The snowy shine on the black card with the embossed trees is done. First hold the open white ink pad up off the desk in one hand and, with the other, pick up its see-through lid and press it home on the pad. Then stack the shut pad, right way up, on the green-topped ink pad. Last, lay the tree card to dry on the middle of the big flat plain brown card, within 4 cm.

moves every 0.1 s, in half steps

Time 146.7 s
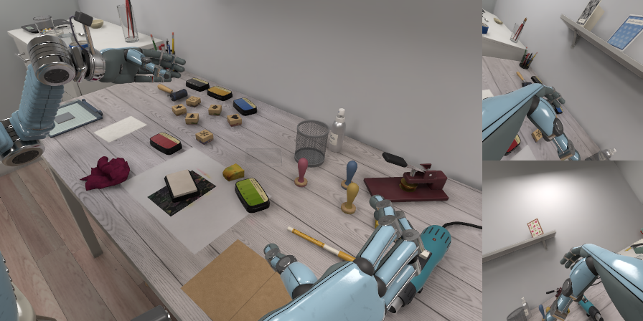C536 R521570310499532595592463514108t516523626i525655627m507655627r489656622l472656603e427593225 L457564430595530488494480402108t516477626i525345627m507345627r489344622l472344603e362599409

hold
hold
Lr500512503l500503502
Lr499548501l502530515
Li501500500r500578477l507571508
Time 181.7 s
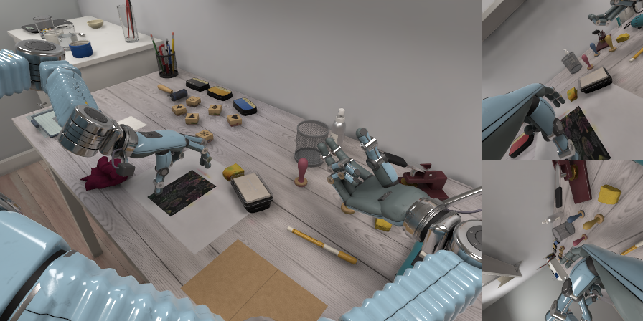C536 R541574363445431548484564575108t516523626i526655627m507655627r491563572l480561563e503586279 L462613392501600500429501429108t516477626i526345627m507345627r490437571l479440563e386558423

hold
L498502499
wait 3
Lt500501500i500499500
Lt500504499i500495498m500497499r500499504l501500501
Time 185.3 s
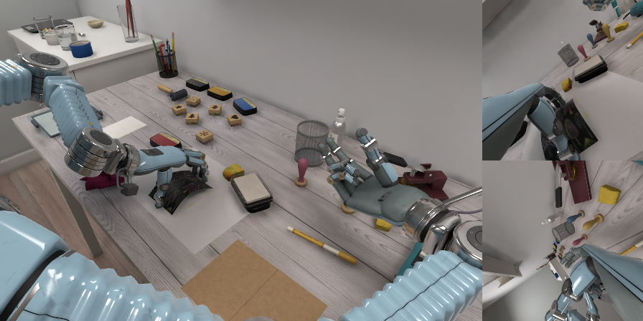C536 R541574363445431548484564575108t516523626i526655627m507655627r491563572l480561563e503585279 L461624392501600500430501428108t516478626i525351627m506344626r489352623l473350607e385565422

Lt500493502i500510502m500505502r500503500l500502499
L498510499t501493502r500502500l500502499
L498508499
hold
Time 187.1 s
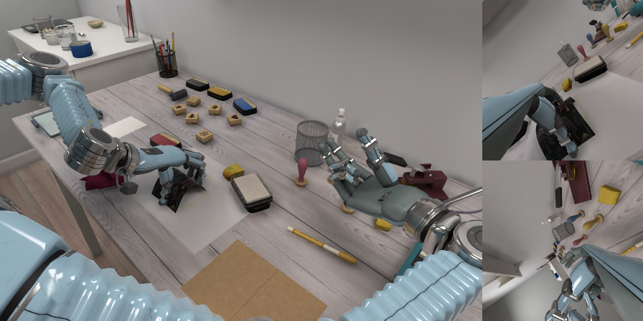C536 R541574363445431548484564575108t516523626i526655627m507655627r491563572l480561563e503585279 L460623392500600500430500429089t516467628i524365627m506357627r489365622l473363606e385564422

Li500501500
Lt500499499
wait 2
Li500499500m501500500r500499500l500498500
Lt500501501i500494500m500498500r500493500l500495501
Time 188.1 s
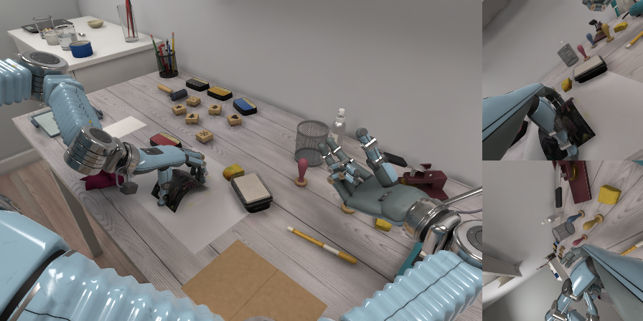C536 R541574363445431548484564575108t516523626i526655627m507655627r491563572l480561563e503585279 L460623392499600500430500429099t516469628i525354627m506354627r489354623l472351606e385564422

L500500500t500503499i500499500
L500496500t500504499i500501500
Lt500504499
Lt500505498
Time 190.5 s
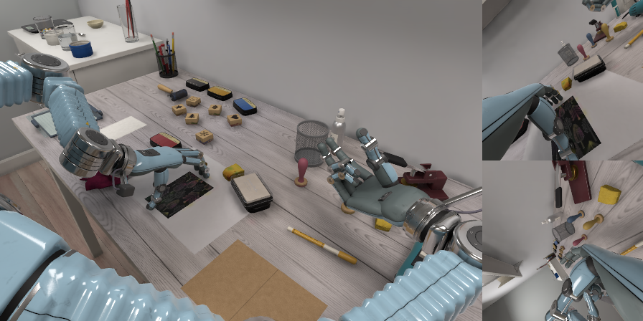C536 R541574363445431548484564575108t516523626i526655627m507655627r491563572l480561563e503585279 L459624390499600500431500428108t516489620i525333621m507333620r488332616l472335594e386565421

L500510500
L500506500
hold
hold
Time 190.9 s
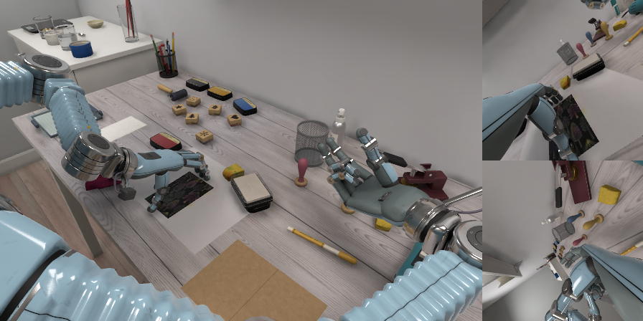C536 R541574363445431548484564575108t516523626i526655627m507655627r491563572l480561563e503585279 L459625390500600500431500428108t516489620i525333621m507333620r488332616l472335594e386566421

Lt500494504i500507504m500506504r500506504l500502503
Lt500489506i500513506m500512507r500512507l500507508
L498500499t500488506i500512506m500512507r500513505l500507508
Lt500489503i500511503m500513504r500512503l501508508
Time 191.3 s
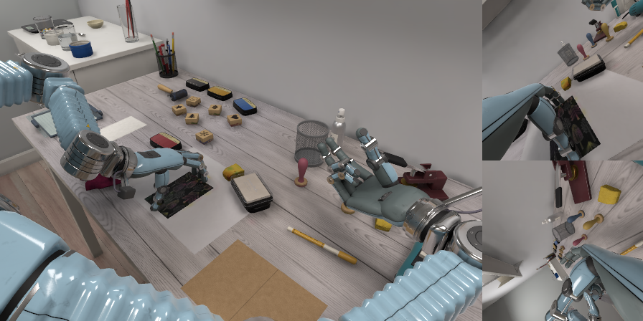C536 R541574363445431548484564575108t516523626i526655627m507655627r491563572l480561563e503585279 L459624390500600501431501428108t516482625i525344626m506340625r489346622l472342601e386565421

Lt500499501i500511502m500500499r500506501l501508506
Lt500505497i500507501m500498499r500505500l501508504
Li500504501r500505500
Lt500499500i500504502m500502501r500501500l500498500
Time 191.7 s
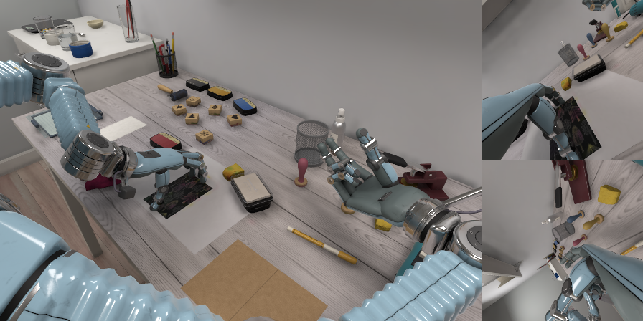C536 R541574363445431548484564575108t516523626i526655627m507655627r491563572l480561563e503585279 L459624391501600501431501428108t516485623i525348626m507340625r489352622l473351607e386565421

Lt500493503i500507503m500504502
Lt500491504i500509504m500505502r500498500
Lt500499501i500503501m500510502r500503500l500504500
Lt500502499m500512502r500503500
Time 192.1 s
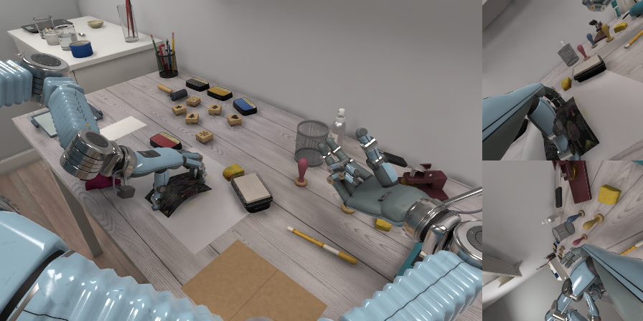C536 R541574363445431548484564575108t516523626i526655627m507655627r491563572l480561563e503585279 L459624390500600500431500428108t516478626i525350627m506346626r489353623l473351608e386565421

Lt500501499i500503500m500501501r500502500
Lt500494502i500506502m500500502
Lt500488503i499508502m500501502
Lt500488503i499509502
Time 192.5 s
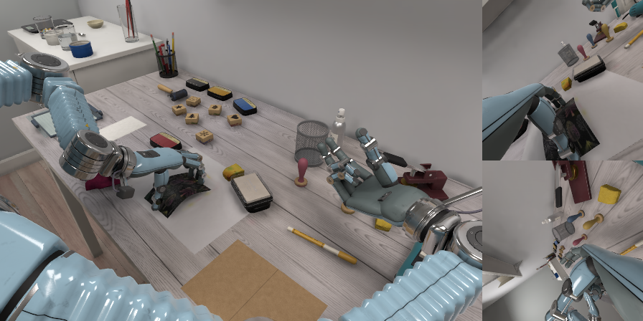C536 R541574363445431548484564575108t516523626i526655627m507655627r491563572l480561563e503585279 L459624390500600501431501428108t516477627i525354627m506346627r489354623l472351606e386565421

hold
Lm500504501r500501500l500501500
Lt501494501i500506501m500504501r500502500l500502500
Lt501494501
L496510499t501494501m500504501
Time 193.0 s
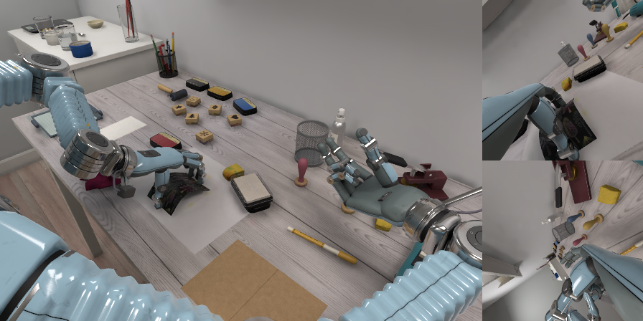C536 R541574363445431548484564575108t516523626i526655627m507655627r491563572l480561563e503585279 L459624391500600501431501428104t516473627i525357627m506347627r489356622l473353606e386565421

Lt501494501i500506502r500501500l500501500
L498508499t500491500i500509501m500508500r500505500l500504500
L498506499l500504500
L498506499t500492500i500508501m500506500r500504500l500503500
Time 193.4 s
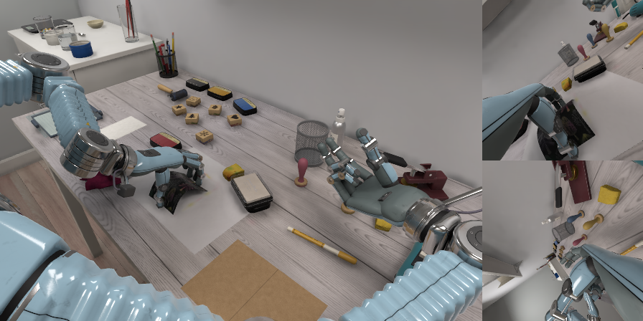C536 R541574363445431548484564575108t516523626i526655627m507655627r491563572l480561563e503585279 L459623391500600500431500428091t516467629i525363628m506355627r489360622l473358606e386565421

L496504499m500503500r500503500l500503500
L496504499t500501501i500502500m500501500r500504500l500504500
Lt500503501i500501500
L498502499t500503500
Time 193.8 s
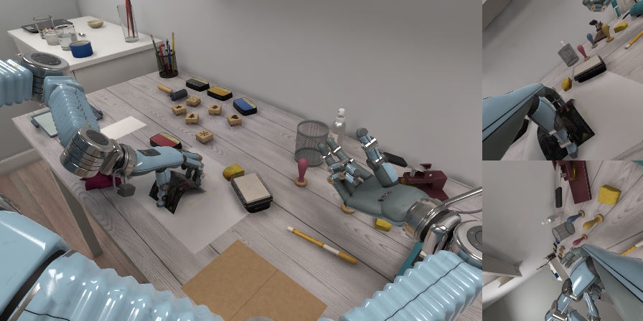C536 R541574363445431548484564575108t516523626i526655627m507655627r491563572l480561563e503585279 L459623390500600500431500428091t516467629i525363628m506357627r489364622l473362606e386565422

hold
hold
L498498499
L498492499
L498482499
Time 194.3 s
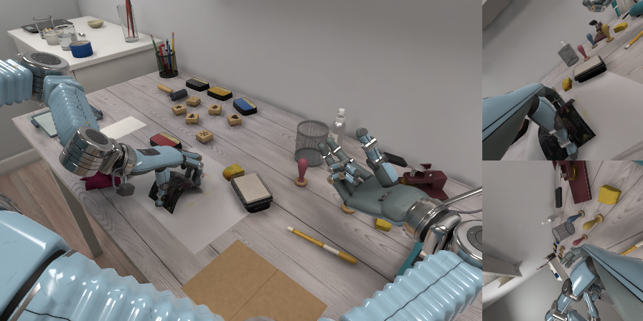C536 R541574363445431548484564575108t516523626i526655627m507655627r491563572l480561563e503585279 L459622390500600500431500428092t516468628i525363628m506357627r489364622l473362606e386564422

L500474500
L500470500
L500470500t500499498i500492499m500499500r500490500l500492501
L500480500
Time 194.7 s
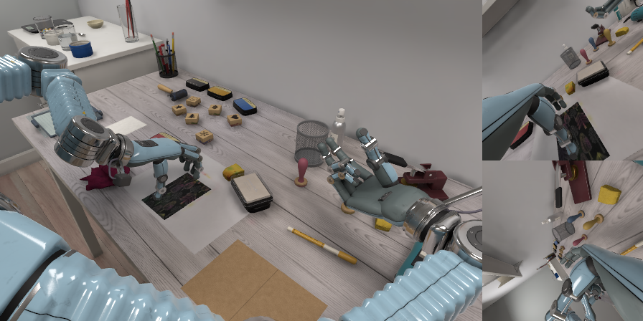C536 R541574363445431548484564575108t516523626i526655627m507655627r491563572l480561563e503585279 L459616390500600500431500428092t516468627i525362628m506356627r489362623l472359607e386561422

L499492502t500499499i500494500m500499500
Li500498500l500497499
L498500499
Lt500502501i500494500m500494500r500494500l500495499
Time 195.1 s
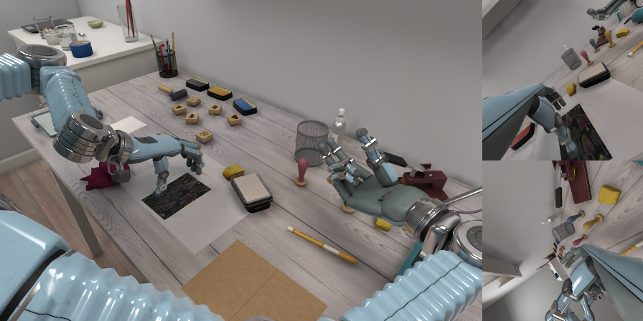C536 R541574363445431548484564575108t516523626i526655627m507655627r491563572l480561563e503585279 L459615390500600500431500428094t516467626i525355627m506356627r489355622l472352606e386561422

L498506499t500514498i500483496m500482496r500482496l500487492e500498500
L496512499500502500500t500517496i500484496e498500501
L496516499t500514496
L496516501l500498498
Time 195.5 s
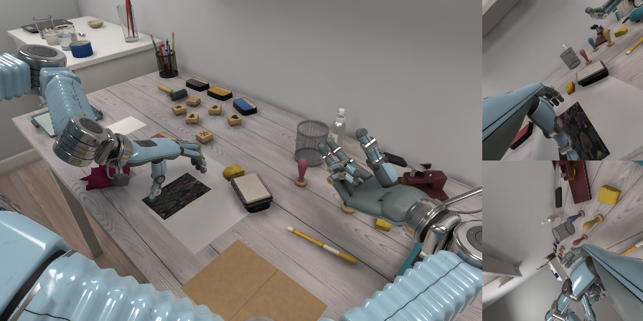C536 R541574363445431548484564575108t516523626i526655627m507655627r491563572l480561563e503586279 L458618390499600500430500429108t516482624i525338624m506338624r489337619l472339598e386561422

L496514501
L494514498
L494514498
L496514499t500504497i500496497m500496497r500496497l500497497
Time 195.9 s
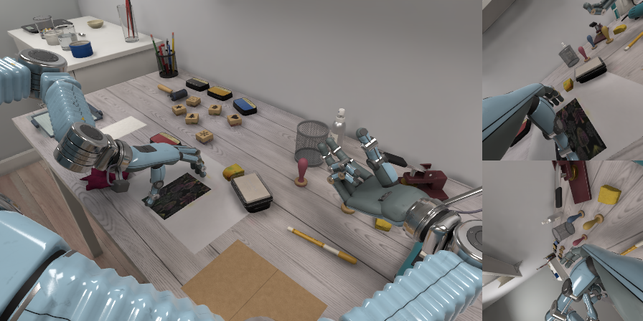C536 R541574363445431548484564575108t516523626i526655627m507655627r491563572l480561563e503585279 L458621390500600500430500429108t516484623i525338623m506338623r489337619l472339598e385563422

hold
Lm500497498
hold
L498500499
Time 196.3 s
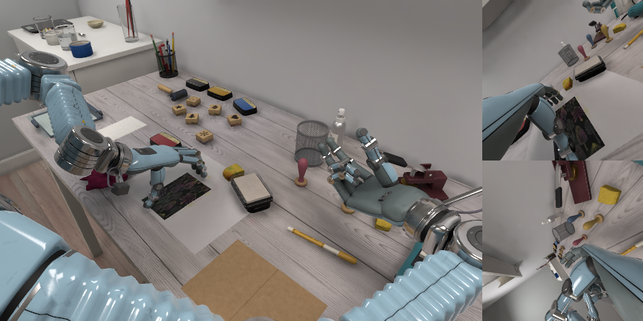C536 R541574363445431548484564575108t516523626i526655627m507655627r491563572l480561563e503585279 L457622390500600500430500429108t516488620i525334621m506334621r489333616l472337595e385564422

L498506501
L499514502
L500514500
L501510498
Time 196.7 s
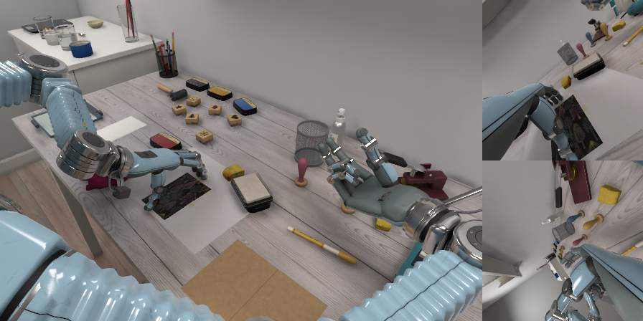C536 R541574363445431548484564575108t516523626i526655627m507655627r491563572l480561563e503585279 L457625390499600500430500429108t516488620i525334621m506334621r489333616l472337595e384566422

L500506500
hold
hold
Lt500496503i500505504m500506504r500506504l500505505
Lt500490506i500511507m500512507r500512507l500509509
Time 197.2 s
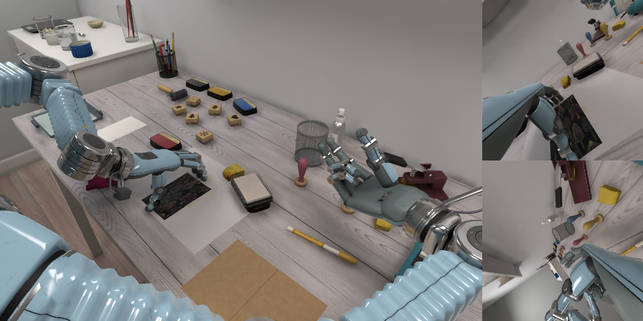C536 R541574363445431548484564575108t516523626i526655627m507655627r491563572l480561563e503585279 L457625390500600500430500429108t516486622i525337623m506335622r489337618l472341600e384566422

Lt500489505i500512506m500512506r500512506l500509508
Lt501489503i500512503m500513504r500512503l500510504
Lt501499501i500512501m500501500r500513501l500505501
Lt500504498i500506501r500502500l500501499
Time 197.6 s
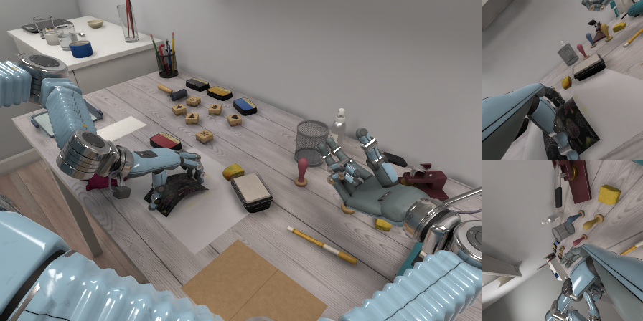C536 R541574363445431548484564575108t516523626i526655627m507655627r491563572l480561563e503585279 L457624390500600500430500429108t516480626i525349626m506342625r489354623l473352607e384566422

Lt500501500i500502502m500501501r500499500l500496499
Lt500497501i499504503m500505503r500499500l500498500
L499510502t500496501i499508502m500507502r500502500l500501500
Lm500505502r500502500
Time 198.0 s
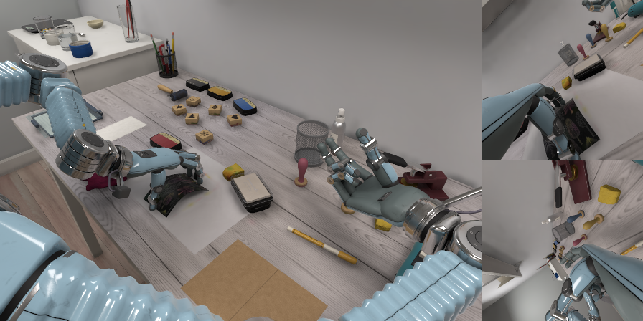C536 R541574363445431548484564575108t516523626i526655627m507655627r491563572l480561563e503586279 L458624390500600500430501429108t516479626i525351627m506344626r489353623l473351607e384566422

hold
L498510499m500505501r500501500l500501500
Lt500495501i500505501r500502500
hold
L498508501t501495501i500506501m500505501r500502500l500501500
Lt501495501l500502500
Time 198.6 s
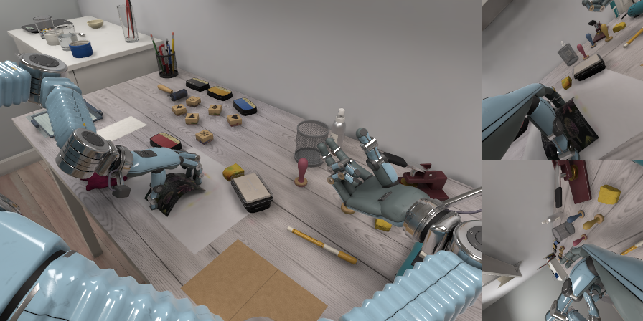C536 R541574363445431548484564575108t516523626i526655627m507655627r491563572l480561563e503586279 L458624390500600500430500429108t516476626i525354627m506347626r489355622l473353607e384565422

L498508499t501495501i500505501m500505501r500502500
L496506499t500495501i500505501m500505501l500502500
Lt500495501r500502500
Li500505501
L498504499t500496501m500504501
Lr500501500l500501499
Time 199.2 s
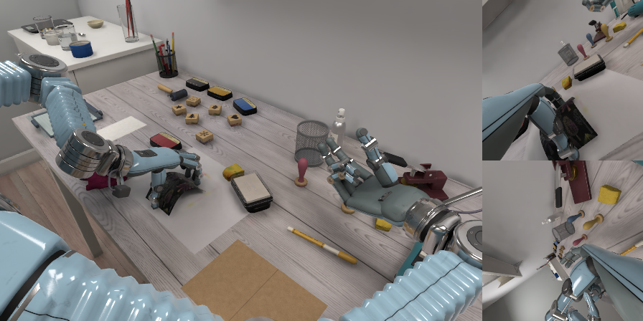C536 R541574363445431548484564575108t516523626i526655627m507655627r491563572l480561563e503585279 L458623390500600500430500429101t516472628i525358628m506351627r489358622l473355607e384565422

L498504499t500493499i500506500m500506500r500505500l500504499
L496504499i500506500m500505500l500504500
Lt500494499i500506500m500505500r500504500l500504500
L498502499t500495503i500505501m500504501r500503500l500503500
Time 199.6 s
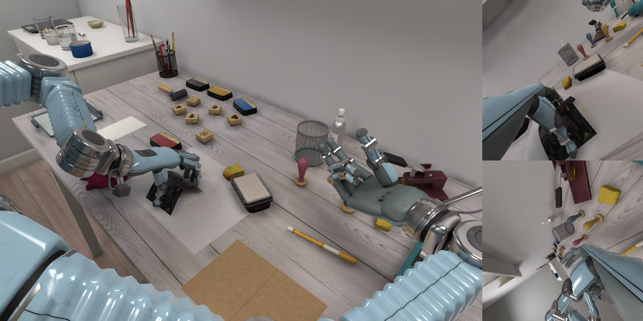C536 R541574363445431548484564575108t516523626i526655627m507655627r491563572l480561563e503586279 L457623390500600500430500429090t516466626i525363627m506356627r489363622l473360606e384565422

Lt500496503i500505501m500504501r500504500l500503500
L498502499t500497500m500503500l500502500
Li500501500e502496499
L500502500t500498499l500501500
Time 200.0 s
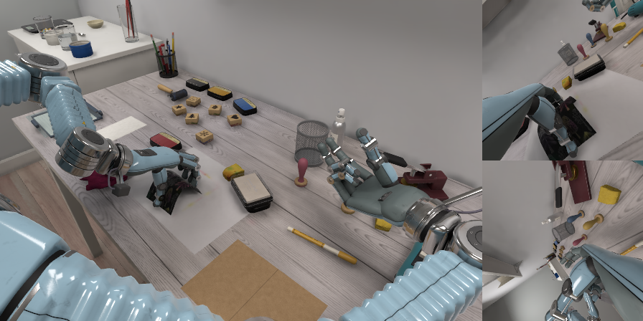C536 R541574363445431548484564575108t516523626i526655627m507655627r491563572l480561563e503585279 L457623390499600500430499429085t516465628i525367628m506360628r489366622l473363606e384565422

Lr500501500
Lt501500500i500499500m500499500
hold
Lt500501500
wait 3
L500500500
L500498500t500499500
L500494500t500497500i500501500m500501500
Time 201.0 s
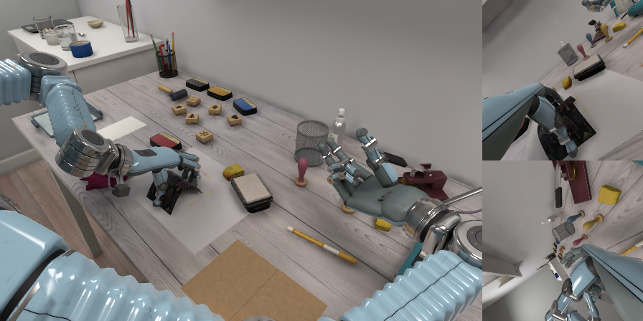C536 R541574363445431548484564575108t516523626i526655627m507655627r491563572l480561563e503585279 L457623390499600500430500429087t516466627i525365628m506360627r489367622l473364606e385564422

L498492499t500495501i500503500m500502500
L498490501
L499488502t500496501i500504500m500502500r500502500l500502500
L500484500
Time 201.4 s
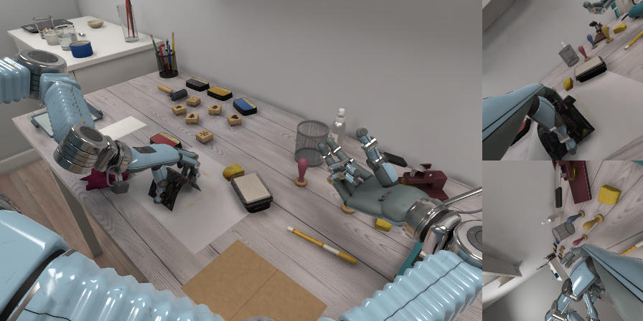C536 R541574363445431548484564575108t516523626i526655627m507655627r491563572l480561563e503585279 L457621390500600500430500429080t516462628i525368628m506362627r489367622l473365606e384563422

L499480498i500502500
L498486499t500500499
L500496500t500501499i500499500
Lt500500499i500501500m500501500r500502500l500502500
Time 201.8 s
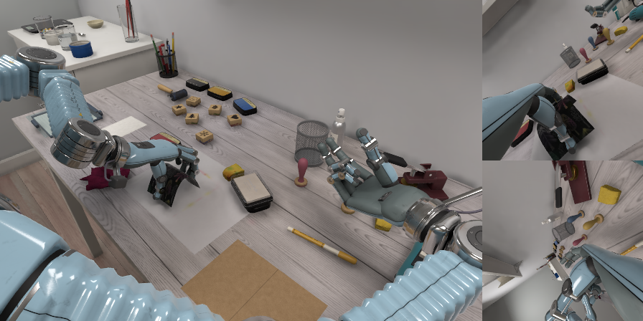C536 R541574363445431548484564575108t516523626i526655627m507655627r491563572l480561563e503585279 L457618390500600500430500429079t516461627i525369628m506362627r489368622l473366606e384562423

Lt500499500r500503500
Lm500501500l500502500
Lm500501500r500502500
Ll500501500
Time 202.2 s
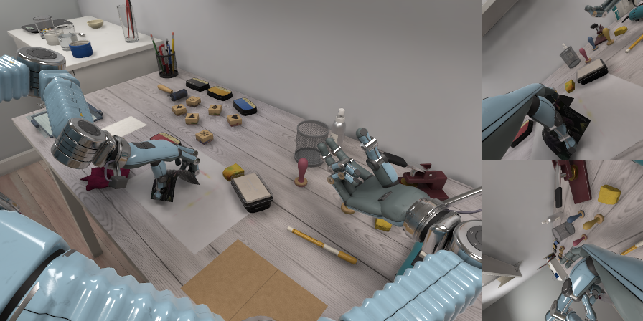C536 R541574363445431548484564575108t516523626i526655627m507655627r491563572l480561563e503585279 L457618390500600500430500429077t516460627i525369628m506364627r489372622l473369606e385562423

L504498495504504501500m500501500
L508498488507508504500
L514498481508512507500
L518498476512514510500e539488489
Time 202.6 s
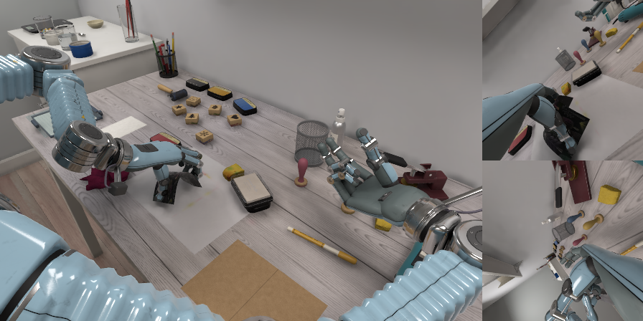C536 R541574363445431548484564575108t516523626i526655627m507655627r491563572l480561563e503585279 L459618387496600506425501434077t516460627i525369628m506364627r489372622l473369606e388561421

L518500474514516510500e544484484
L519498472514518510500
L519498472514518510500
L518498474512516510500
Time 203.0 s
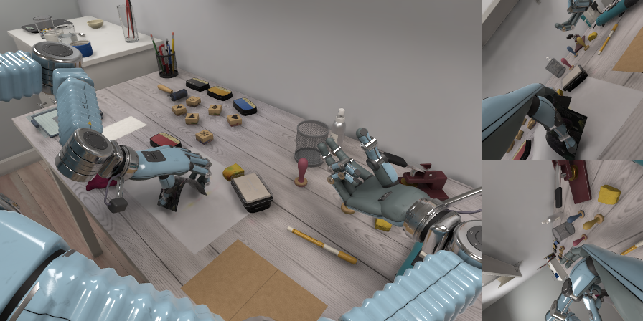C536 R541574363445431548484564575108t516523626i526655627m507655627r491563572l480561563e503585279 L463618382489598517417501444077t516460627i525369628m506364627r489372622l473369606e398558418

L515498479510514509500
L508500486507510506500
L505500491
L501498496502502501500
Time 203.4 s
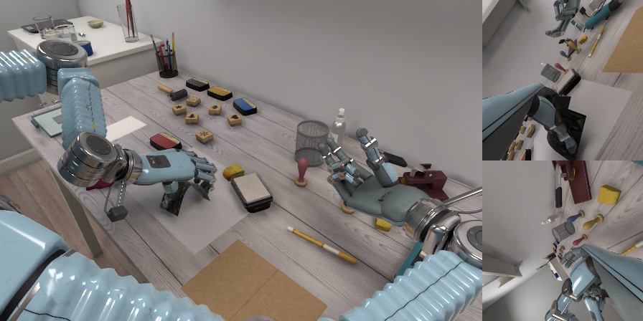C536 R541574363445431548484564575108t516523626i526655627m507655627r491563572l480561563e503585279 L465618379487597522414500449077t516460627i525369628m506364627r489372622l473369606e402557415

hold
hold
L502500494498502499500
L508500488498508499500
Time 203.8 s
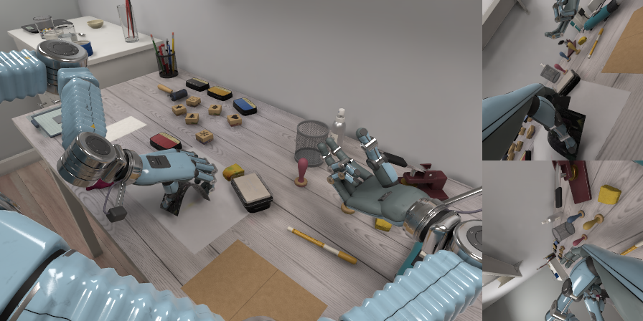C536 R541574363445431548484564575108t516523626i526655627m507655627r491563572l480561563e503585279 L466618379487597522413500451077t516460627i525369628m506364627r489372622l473369606e402557415

L516500475500514500500
L522498463500520500500e518490489
L528498450500528500500e523486486
L533498445501532498500e520490487
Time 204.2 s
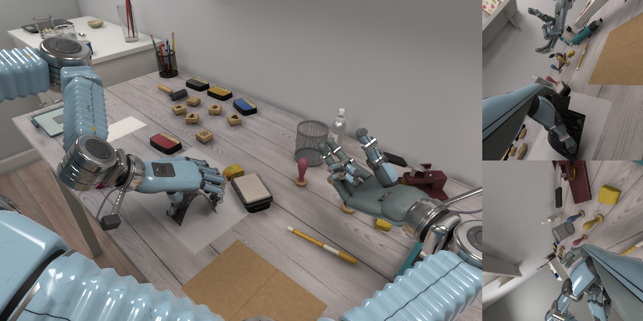C536 R541574363445431548484564575108t516523626i526655627m507655627r491563572l480561563e503585279 L471618370491596525406500467077t516460627i525369628m506364627r489372622l473369606e406555413

L537500440500536500500e521494485
L538498436500536500500e521492485
L538498434498536499500e522492484
L536500436498538499500e519492485
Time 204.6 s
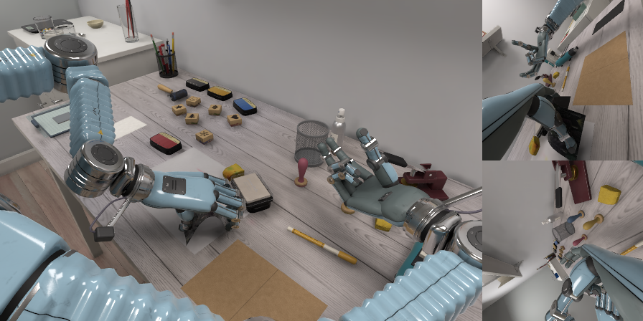C536 R541574363445431548484564575108t516523626i526655627m507655627r491563572l480561563e503585279 L480618356497596526400499494077t516460627i525369628m506364627r489372622l473369606e411553409

L538500436498538499500e519492485
L538498436499536498500e520492483
L538498436499536498500e520490481
L538500436498538499500e521490479
